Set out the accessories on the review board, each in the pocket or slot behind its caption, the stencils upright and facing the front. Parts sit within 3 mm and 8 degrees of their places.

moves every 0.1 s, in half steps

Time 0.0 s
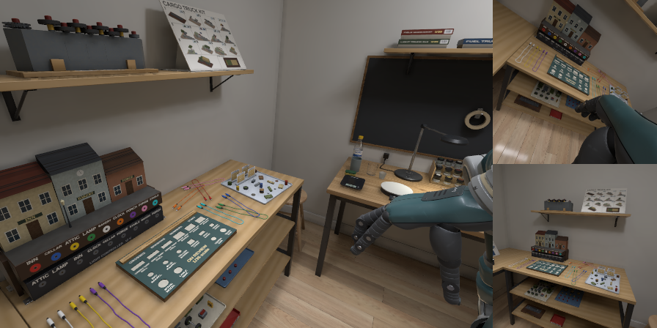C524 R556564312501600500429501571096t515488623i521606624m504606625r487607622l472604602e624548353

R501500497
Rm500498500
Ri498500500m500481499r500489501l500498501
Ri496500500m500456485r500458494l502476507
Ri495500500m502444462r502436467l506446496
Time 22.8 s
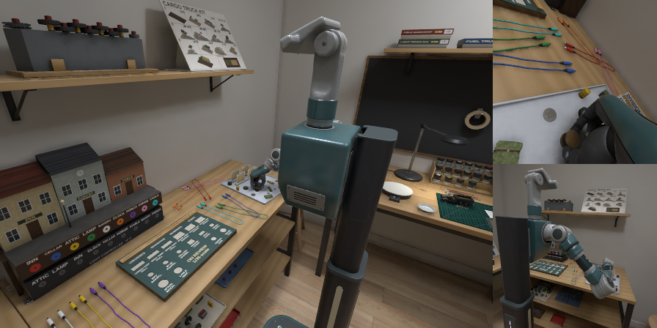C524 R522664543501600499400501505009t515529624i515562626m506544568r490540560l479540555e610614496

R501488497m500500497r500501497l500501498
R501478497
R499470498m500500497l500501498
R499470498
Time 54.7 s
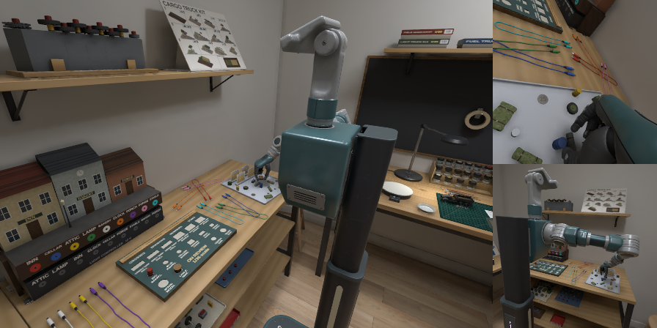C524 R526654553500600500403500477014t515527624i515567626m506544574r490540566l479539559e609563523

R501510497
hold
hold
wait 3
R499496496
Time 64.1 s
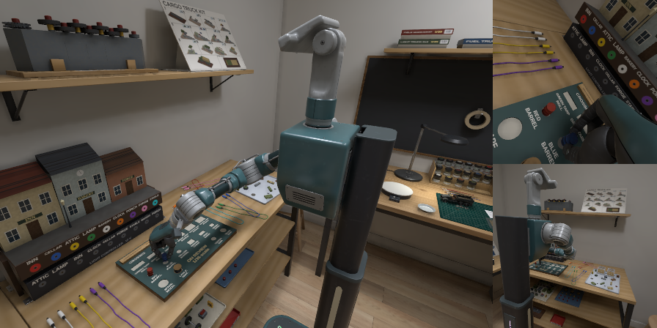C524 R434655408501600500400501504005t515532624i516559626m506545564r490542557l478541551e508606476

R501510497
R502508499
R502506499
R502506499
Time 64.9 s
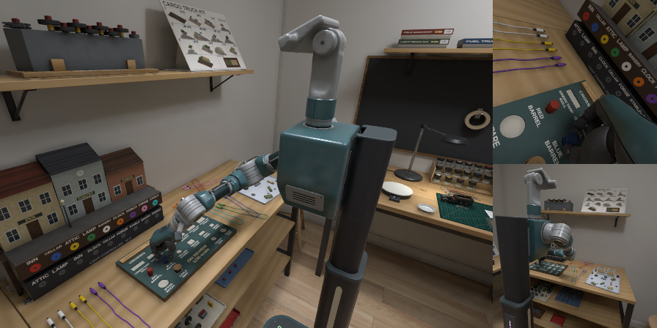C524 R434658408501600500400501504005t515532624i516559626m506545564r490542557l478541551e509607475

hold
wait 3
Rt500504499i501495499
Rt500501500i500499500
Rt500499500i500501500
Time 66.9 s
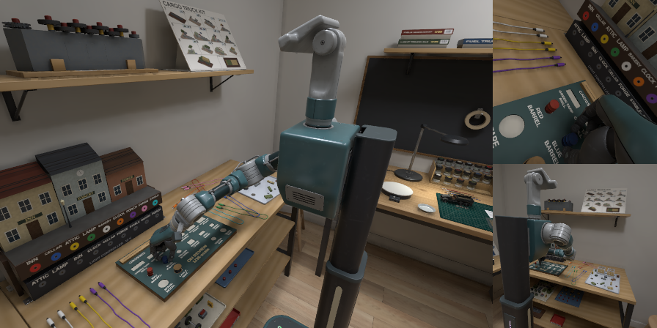C524 R434658408501600500400501504012t515528625i515566625m506544573r490540566l478539560e509607475

hold
Rt500504500i500498500m500500502
Rt500506500i500496500
Rt500506500
Rt500506500i500496500
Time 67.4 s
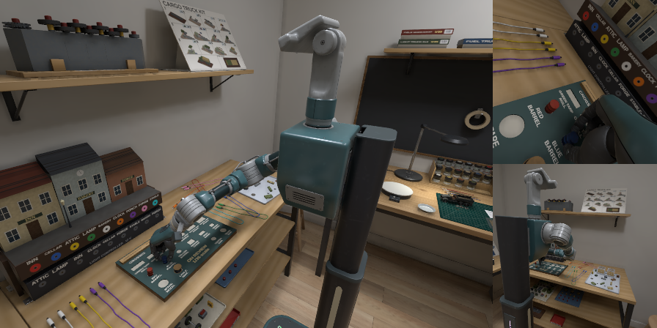C524 R434658408501600500400501504006t515532625i515562625m506544575r490540566l478539560e509607475

Rt500500499i500495500
Rt500503499i500499500
Rt501507498i501495498m500500498r500500499l501500499
Rt501511497i501493497m500500497r500500497l501500497
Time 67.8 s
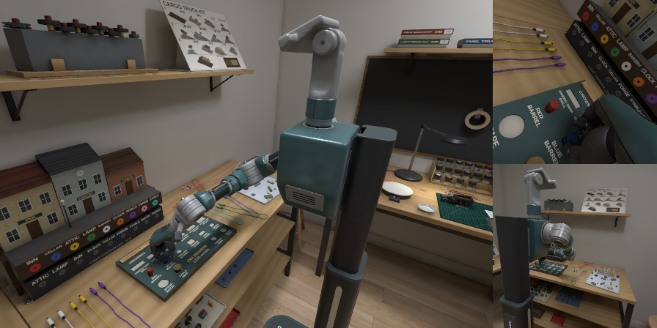C524 R434658408501600500400501504005t515533625i515561625m506544574r490540566l479539559e509607475

hold
R500500500m500500497r500500497
R498500501m500500497r500500497l501500497
Rm500500497
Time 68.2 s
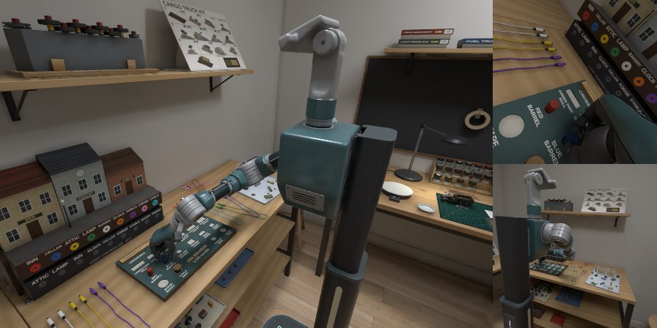C524 R434658408501600500400501504004t515534624i516561625m507544570r490540562l479539556e509607475

Rt501507499i501495499
Rt500502500i500498500m500500501r500500501l500500501
Rt500499500i500501500m500500502
R500500500i500502500
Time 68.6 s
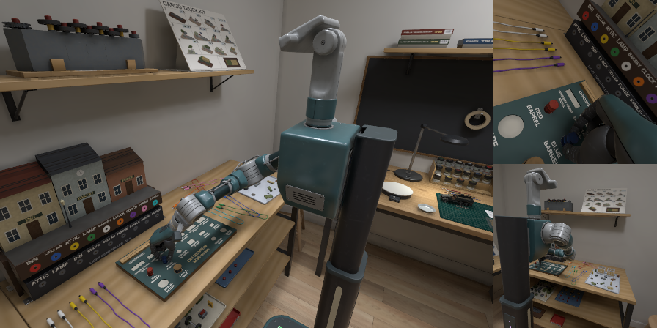C524 R434658408501600500400501504006t515532625i516561625m507544570r490540562l479539556e509607475

Rt500499499i500503499r500500501l500500501
Rt500499500i500503500
Rt500498500i499502500
hold
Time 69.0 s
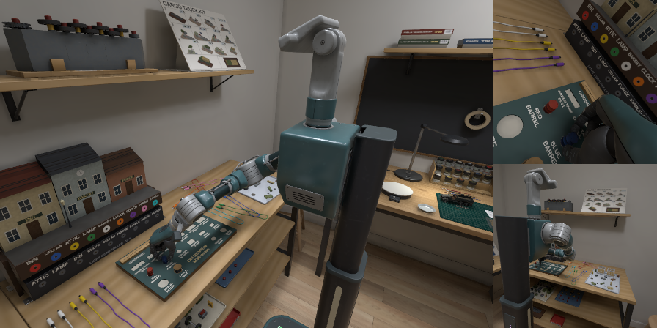C524 R434658408501600500400501504010t515530625i515564625m507544571r490540563l479539557e509607475

hold
Rt500499500m500500501r500500501l500500501
Rm500500502r500500502l500500502
hold
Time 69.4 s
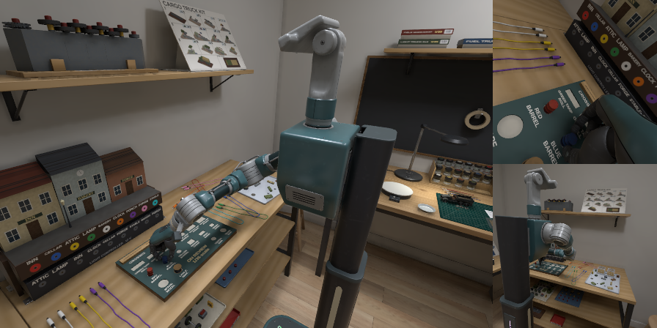C524 R434658408501600500400501504010t515529625i515564625m507544573r490540564l478539558e509607475

Ri500501501r500500502
Rm500499501l500500501
R502494499t500499500
R503484501m500500501
R508478516500504500500t500497500i500502500
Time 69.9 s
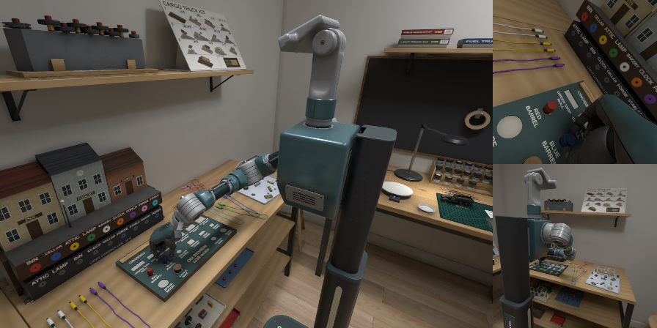C524 R434656409501600500400501504012t515528625i515566626m507544574r490540566l478539559e509607476

R519478540500506500500
R531484567500510500500e529496562
R540490590500512500500e541496577
R546494600500514500500e554496582
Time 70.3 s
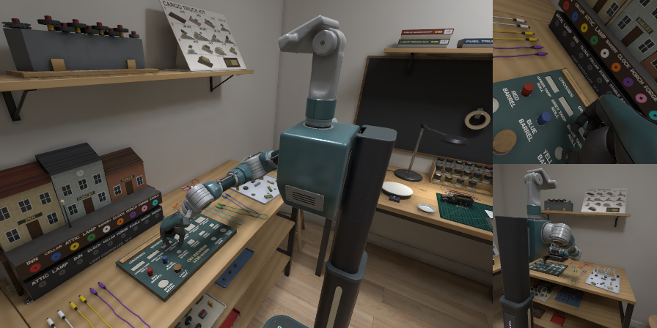C524 R440653423500600500401500511015t515526625i515567626m507544574r490540566l478539559e514606486

R547496604500514500500e561496580
R549496603500516500500e566494576
R548496606500516500500e569490572
R547496604500516500500e571486570
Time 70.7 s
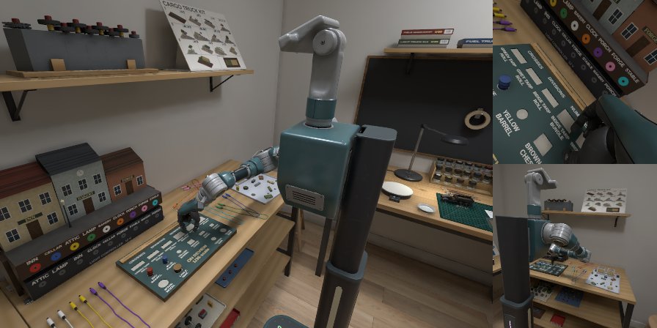C524 R450653445500600500402500522015t515526625i515567626m507544574r490540566l478539559e528605502

R545494605502514499500
R547496604502514499500
R547494604502514499500
R547496604500516500500e581472551
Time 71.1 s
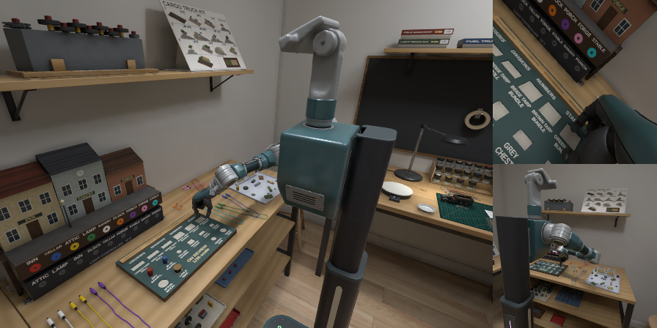C524 R459652466500600500405499531015t515526625i515567626m507544574r490540566l478539559e544601514

R547496604500516500500e579466547
R547496604500516500500e580462543
R547494604500516500500
R547494604500516500500
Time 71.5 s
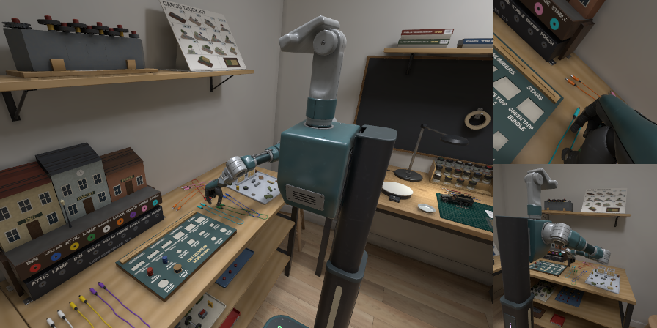C524 R469651488499600500409499542015t515526625i515567626m507544574r490540566l478539559e560594522

R547496604502514499500
R546496602502514499500
R545496605500514500500
R547494604500516500500e565454514
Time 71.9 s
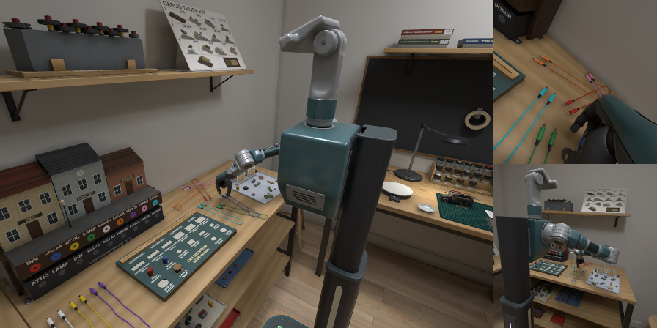C524 R478651510500600500414500551015t515526625i515567626m507544574r490540566l478539559e575587526

R547494604500516500500
R546494602500516500500
R544494601500514500500
R541496594500514500500
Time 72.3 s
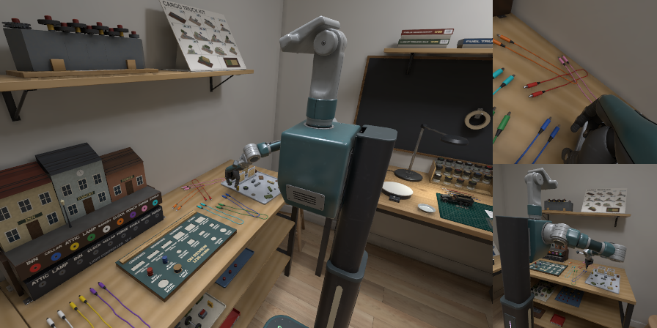C524 R487650530500600500419500559015t515526625i515567626m507544574r490540566l478539559e587579528

R537496582500512500500
R529506562502510499500
R520518542502506499500
R511526519
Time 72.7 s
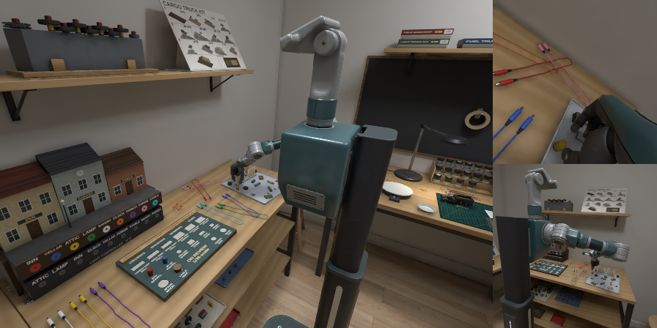C524 R493652542500600500423500564015t515526625i515567626m507544574r490540566l478539559e592576527

R505522507
R501514497
hold
hold
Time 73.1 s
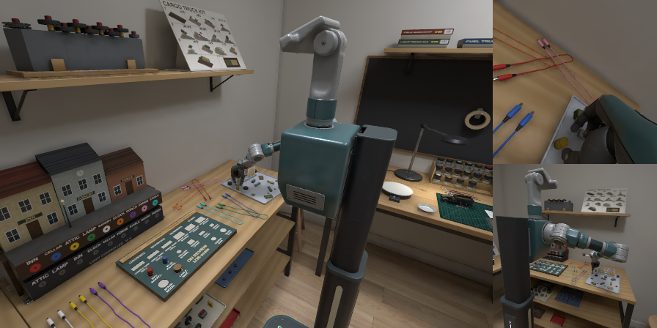C524 R493655543500600500423500564015t515526625i515567626m507544574r490540566l478539559e591577527

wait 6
R499498496
hold
hold
hold
R503508497
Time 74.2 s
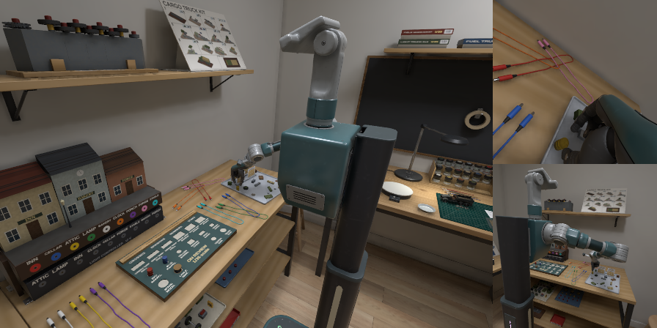C524 R493655543500600500423500564015t515526625i515567626m507544574r490540566l478539559e591577527

R503516497
R503528497
R499530498
R501526497
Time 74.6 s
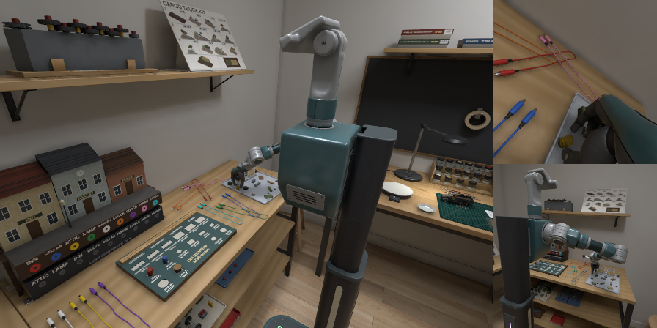C524 R493660543500600500423500564015t515526625i515567626m507544574r490540566l478539559e590580527

R501516497
R501508497
hold
hold
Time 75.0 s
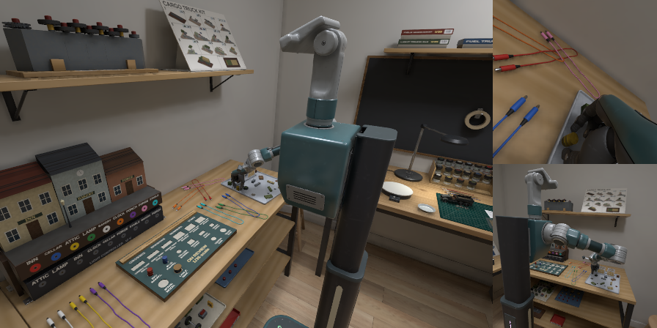C524 R493662543500600500423500564015t515526625i515567626m507544574r490540566l478539559e590581527

Rt500505500i500495500
Rt500507500i500493500
Ri500492500
Rt501506500i501492500
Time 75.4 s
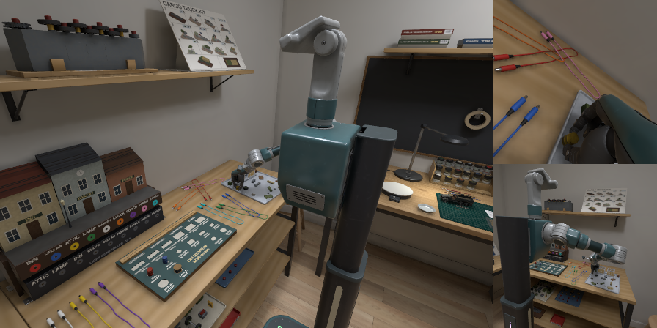C524 R493662543500600500423500564006t515531625i515561626m507544574r490540566l478539559e590581527

Rt501501499i501495499
Rt501505498i501493497
Rt501509497i502491496m500500497r500500497l501500497
Rt500511497
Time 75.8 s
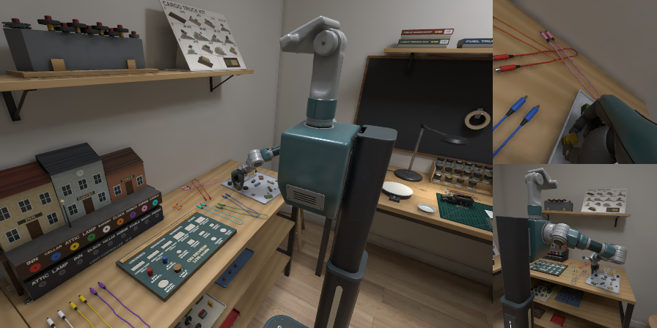C524 R493662543500600500423500564005t515531624i516559625m507544573r490540564l479539558e590581527

Ri501493498m500500497r500500497
Rt501509498m500500497r500500497l501501498
Rm500500497r500500497l501501498
hold
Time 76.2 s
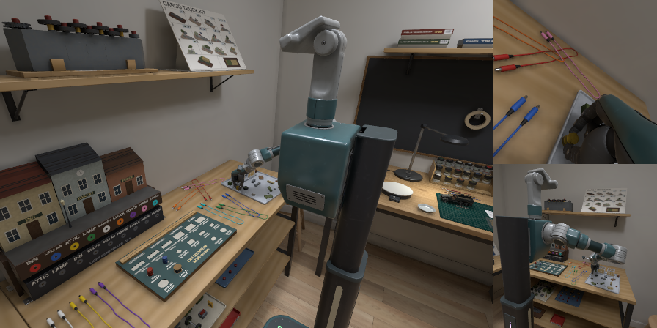C524 R493662543500600500423500564005t515532624i516560626m507544569r491540561l479540555e590581527

Rm500500497r500500497l500500498
hold
R501494497m500500497r500501498l500500498
R501488497
R499478498m500500497l500501499
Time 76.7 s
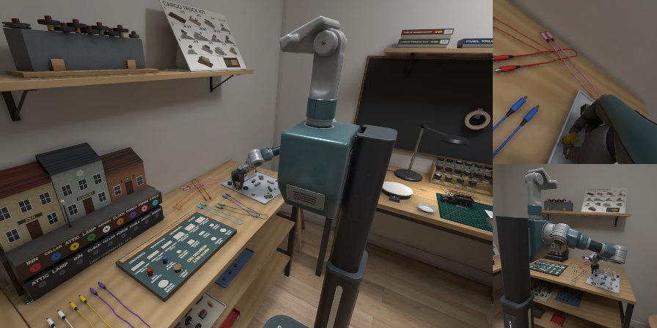C524 R493661543500600500423500564005t515532624i516560626m507544566r491540558l479540553e590580527

R499470498r499501499l500501499
R501470497
R501476497
R501486497r500502499
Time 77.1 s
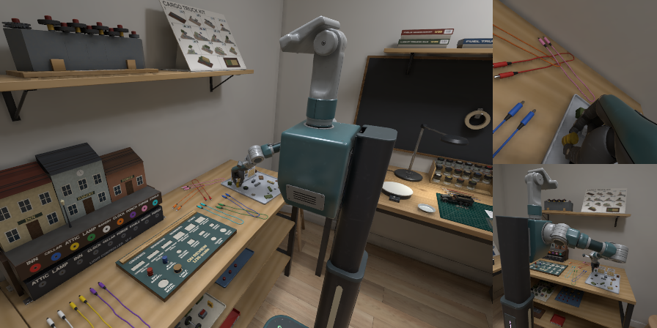C524 R493656543500600500423500564005t515532624i516560626m507544564r490541557l479541552e591578527

hold
hold
hold
R500490496e499490503
R498480490
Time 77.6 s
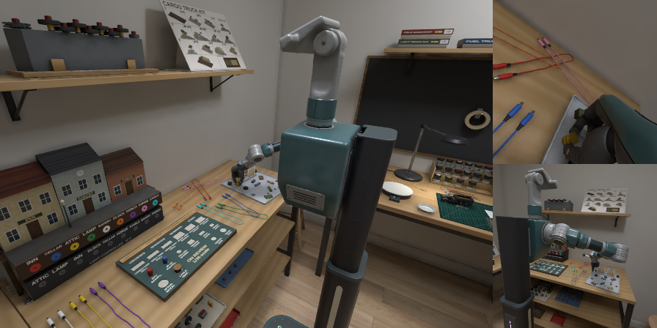C524 R493655543500600500423500564005t515532624i516560626m507544564r490543557l479541552e591577527

R489476470
R480480446
R468488420500498500500
R462494403
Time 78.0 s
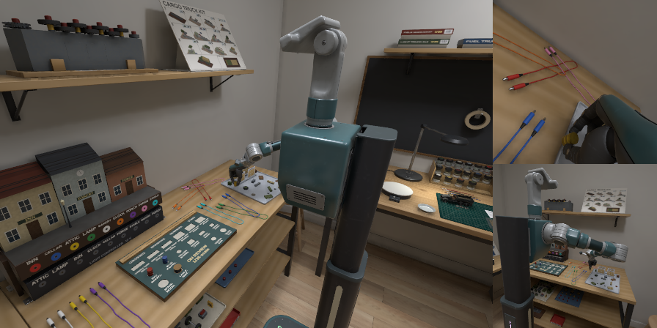C524 R489651534500600500423500564005t515532624i516560626m507544564r490543557l479541552e589578528

R458498392500496500500
R455496391500496500500e443536496
R458498392500496500500e436534494
R458498392
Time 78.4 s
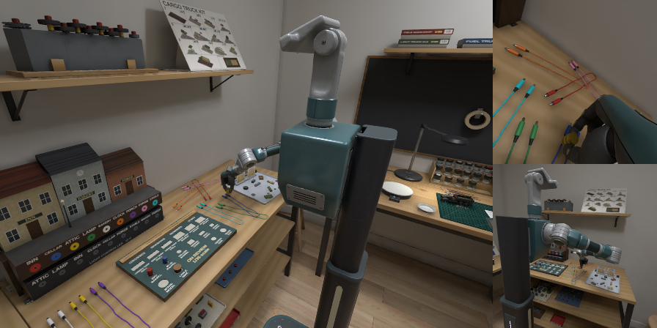C524 R480651513500600500421500562005t515532624i516560626m507544564r490543557l479541552e578586527

R458498392500496500500
R458496392500496500500
R458496392500496500500
R458498392e415540467
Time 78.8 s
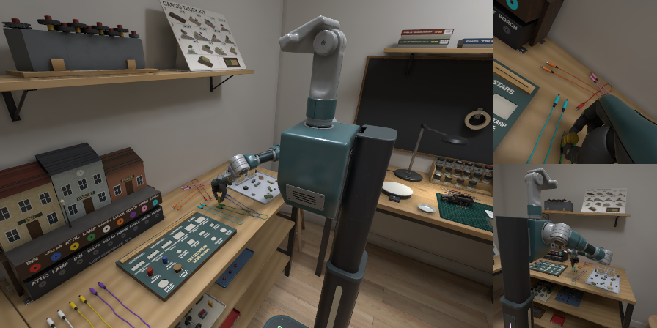C524 R472650491500600500420500560005t515532624i516560626m507544564r490543557l479541552e562595522

R458498392500496500500e413536462
R458498392e413532455
R458498392500496500500e414532446
R458498392e414530440
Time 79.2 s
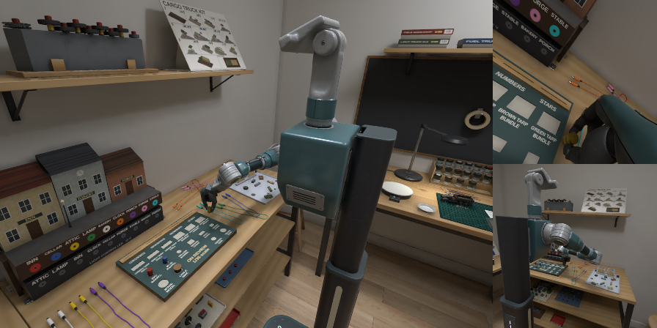C524 R463650470500600500419500559005t515532624i516560626m507544564r490543557l479541552e544602514

R458496392500496500500e416528435
R458496392e419522430
R458496392501496502500e424518426
R458498392501496502500e428514420
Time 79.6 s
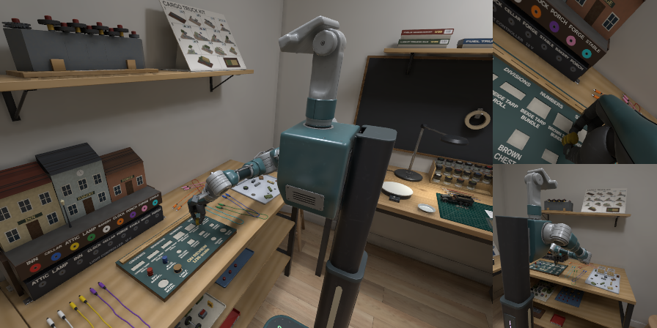C524 R454649448500600500418500557005t515532624i516560626m507544564r490543557l479541552e528607500

R459498396e432510419
R461498399500496500500t502508498e438506418
R465500411e449502425
R470502424e461500434
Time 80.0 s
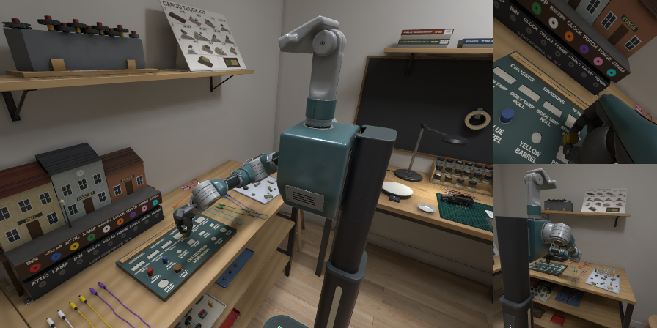C524 R446649429500600500416500555005t515532624i516560626m507544564r490543557l479541552e515608484

R481514447
R490526467
R497528486
R500518496
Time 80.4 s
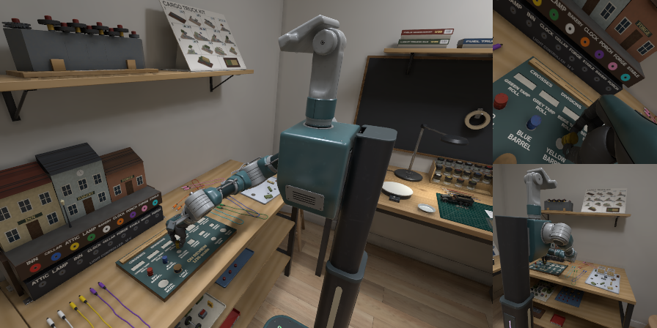C524 R443653421500600500416500555005t515532624i516560626m507544564r490543557l479541552e512610477

R502508499
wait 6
R502500499
hold
hold
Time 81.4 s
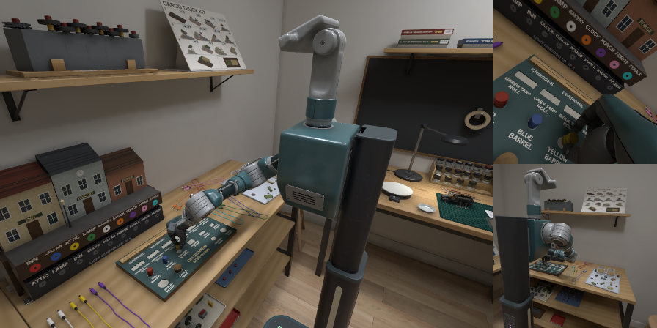C524 R443654421500600500416500555005t515532624i516560626m507544564r490543557l479541552e513610477

R502500499
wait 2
R500504500
R500508500
R502510499
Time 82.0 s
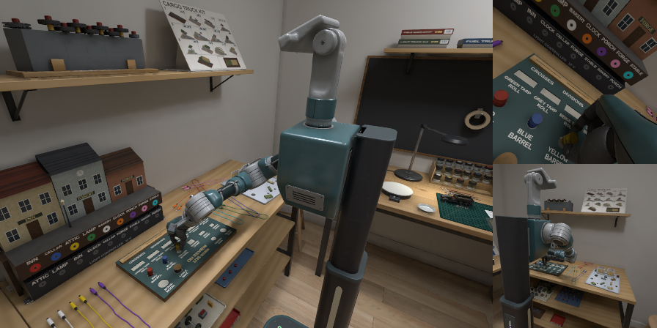C524 R443655421500600500416500555005t515532624i516560626m507544564r490543557l479541552e513611477

R501510497
R502510499
R501508497
R502506499
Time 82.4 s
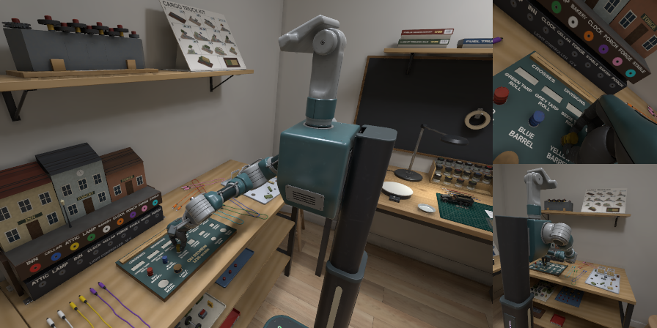C524 R443657421500600500416500555005t515532624i516560626m507544564r490543557l479541552e514611476

R501504497
R502504499
R501504497
hold
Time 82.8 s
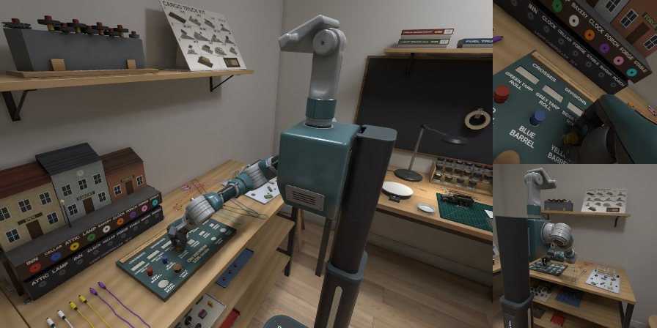C524 R443658421500600500416500555005t515532624i516560626m507544564r490543557l479541552e514612476

R501502497
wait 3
Rt500504499i500496499
Rt500499500i500499500
Ri500501500
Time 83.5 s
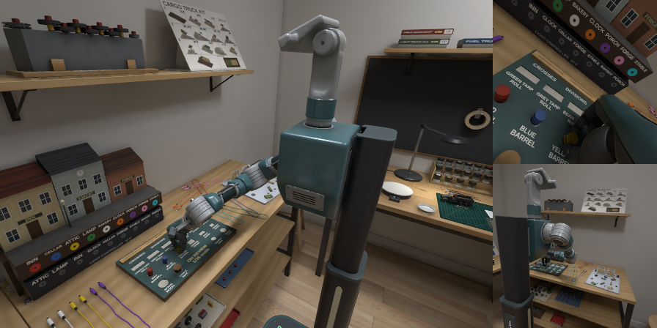C524 R443658421500600500416500555006t515532624i515560626m507544564r490543557l479541552e514612476

Rt500498500i500502500
Rt500498500i500502500
Rt500497500i499503500
Ri499504500m500500502r500499502l500499502
Rt500499500l501498503
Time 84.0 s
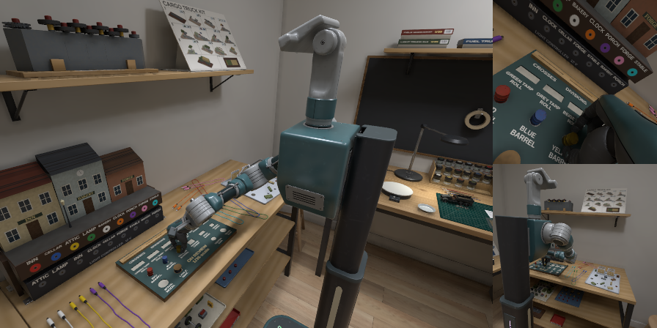C524 R443658421500600500416500555011t515528625i515564626m507544564r490543557l478541552e514612476

Rm499499507r500498506l500498505
Rm499500505r500500504
Rm500500503r500499503
Rm500500502r500500502l501500502
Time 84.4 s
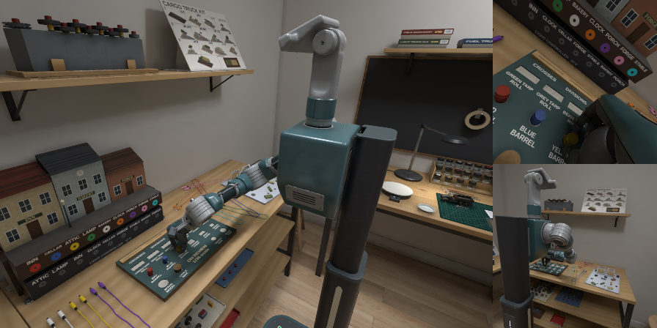C524 R443658421500600500416500555012t515528625i515566626m507544570r490541563l479539557e514612476

Rm500500502r500500502
Rr500500502l501500502
Rm500500502r500500502
R500498500m500500502
R501490502m500500502r500499502l500500501
R505480509t500498500i500501500m500500502
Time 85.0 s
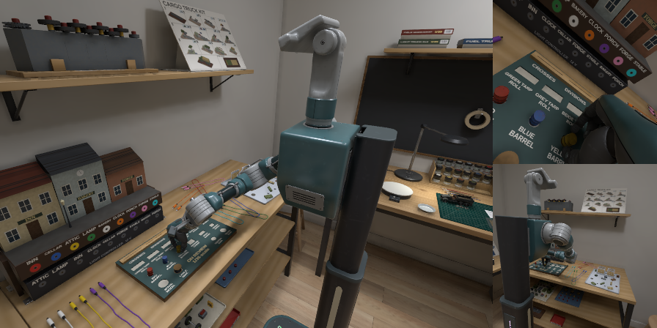C524 R443657422500600500416500555012t515528625i515566626m506543573r490540566l479539559e514612476

R516476531t500496500i500503500e506490534
R525476557500502500500e521488556
R536482585500504500500e538490575
R544486601500504500500e555490584
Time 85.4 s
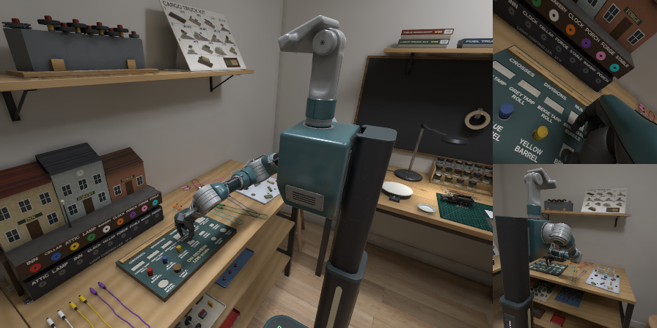C524 R448653434499600500417500556017t515524625i515569626m507543574r490540566l479539560e518610486

R547490610500504500500e565488589
R547488610500506500500e571482587
R547490610502506499500e575478581
R547488609502506499500e579474575
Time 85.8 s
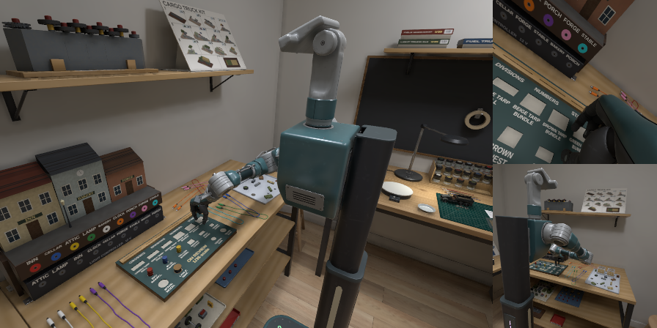C524 R458651457499600500419499559017t515524625i515569626m507543574r490540566l479539560e532607504

R547490609e584470571
R545490609499504498500e586466566
R545490611500506500500e589460561
R545488609500506500500
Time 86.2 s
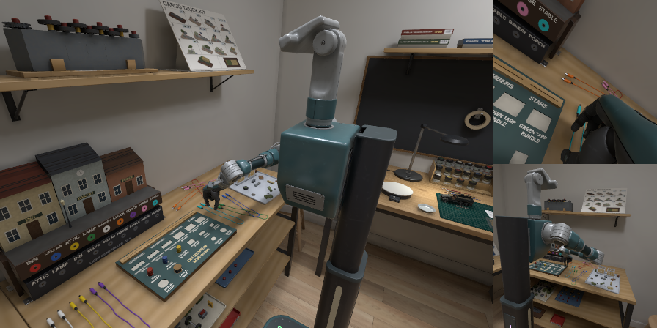C524 R467649480499600500421499562017t515524625i515569626m507543574r490540566l479539560e550600517

R547488609500506500500
R547488609
R548490608502504499500
R547488609502506499500e583446527
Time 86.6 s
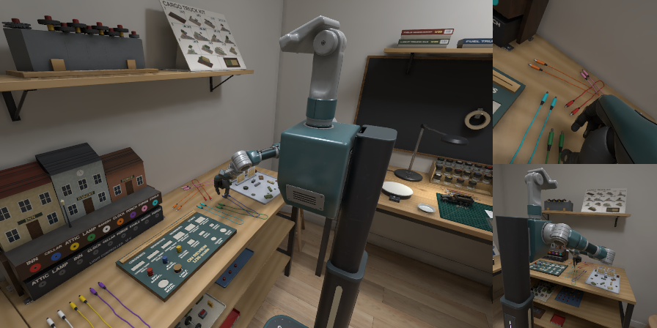C524 R477647502500600501423499564017t515524625i515569626m507543574r490540566l479539560e568591525

R547488609500506500500e580444521
R545488609500506500500e576448515
R547488610500506500500e571452508
R547488610e565454504
